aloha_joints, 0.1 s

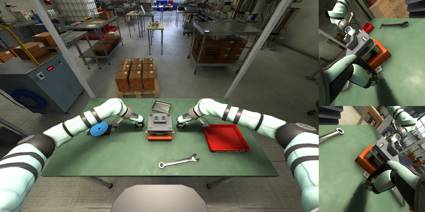R joints 56 53 -65 93 113 -59 -31, 462 -129 49, -1 0 -100, 8 100 0, 5, tips 14 28 104, 13 53 105, 5 38 53. L joints 47 46 -50 92 106 -71 -24, 465 117 50, -1 -1 -100, -10 99 0, 5, tips 11 -27 104, 13 -51 105, 5 -37 53. Torso joints 290. Base. Head 0 42. Camera 118 0 599, 69 0 -73, 0 -100 0
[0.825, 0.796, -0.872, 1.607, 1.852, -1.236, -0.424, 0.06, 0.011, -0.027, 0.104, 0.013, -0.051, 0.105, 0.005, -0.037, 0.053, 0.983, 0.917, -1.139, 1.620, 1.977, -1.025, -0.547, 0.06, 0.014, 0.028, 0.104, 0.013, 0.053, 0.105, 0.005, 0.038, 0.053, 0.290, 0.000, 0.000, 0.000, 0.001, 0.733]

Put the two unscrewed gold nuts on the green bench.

[0.791, 0.755, -0.879, 1.542, 1.821, -1.211, -0.511, 0.00, 0.012, -0.040, 0.100, 0.015, -0.039, 0.100, 0.005, -0.037, 0.053, 0.935, 0.878, -1.142, 1.566, 1.933, -0.984, -0.596, 0.00, 0.014, 0.040, 0.100, 0.015, 0.041, 0.101, 0.005, 0.038, 0.053, 0.290, 0.000, 0.000, 0.000, 0.000, 0.733]
